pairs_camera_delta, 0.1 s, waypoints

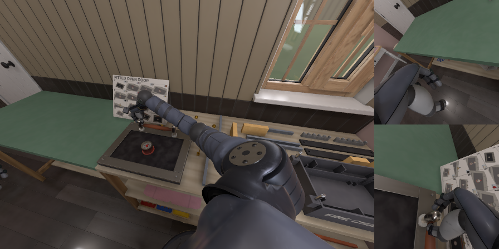R -290 -17 765, 1 75 66, -80 -39 46, 32, tips 16 24 124, 24 71 126, 6 71 125, -10 40 66, -21 40 59. L -664 200 438, 0 74 67, 61 53 -59, 29, tips 15 -24 125, 24 -69 125, 6 -69 126, -10 -40 66, -21 -39 60. Base. Head -51 42. Camera 596, 0 -74 -67

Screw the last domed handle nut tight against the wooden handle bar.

R: position x=+1 y=-1 z=+0 rotation rx=+0.2 ry=-5.0 rz=-4.0 grip=+2 thumb thumb_x=-1 thumb_y=-2 thumb_z=+0 middle middle_x=+0 middle_y=+0 middle_z=+0 ring ring_x=+0 ring_y=+0 ring_z=+0 little little_x=+0 little_y=+0 little_z=+0 | L: position x=+0 y=+0 z=+0 rotation rx=+0.1 ry=-0.2 rz=+0.0 grip=+1 thumb thumb_x=+0 thumb_y=+0 thumb_z=+0 middle middle_x=+0 middle_y=+0 middle_z=+0 ring ring_x=+0 ring_y=+1 ring_z=-2 little little_x=+0 little_y=+0 little_z=+0 | base forward=+0 left=+0 turn_left=+0.1 | head pan=+0.7 tilt=+0.0
